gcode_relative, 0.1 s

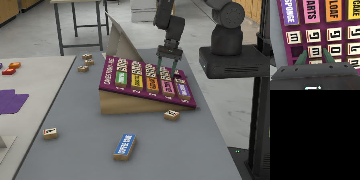R 359 92 871, 25 21 -94, 97 1 26, 56. Base. Camera 461 1640 1424, 2 -93 -38, -100 0 -5

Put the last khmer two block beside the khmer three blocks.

G91 G1 X0.0 Y0.0 Z3.3
